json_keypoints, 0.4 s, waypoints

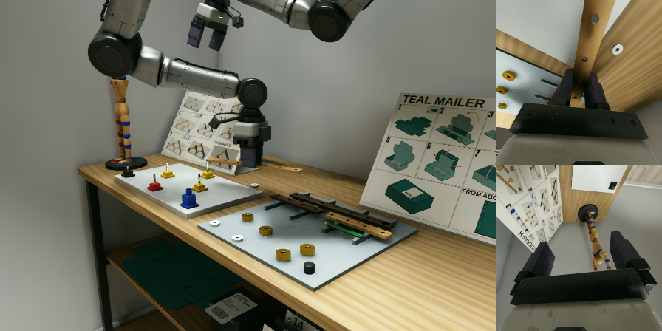R 494 237 396, 15 35 -93, -85 53 6, 94. L 260 108 96, 0 0 -100, 87 -50 0, 23. Camera -702 146 336, 97 -3 -25, -3 -100 -1
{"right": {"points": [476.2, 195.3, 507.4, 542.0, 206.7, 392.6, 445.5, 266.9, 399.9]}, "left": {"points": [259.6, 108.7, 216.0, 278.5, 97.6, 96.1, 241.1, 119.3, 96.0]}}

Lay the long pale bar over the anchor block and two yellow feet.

{"right": {"points": [476.2, 195.5, 507.5, 542.0, 206.8, 392.6, 445.5, 267.1, 399.8]}, "left": {"points": [338.0, 240.9, 219.5, 347.5, 237.8, 99.5, 328.4, 243.7, 99.5]}}
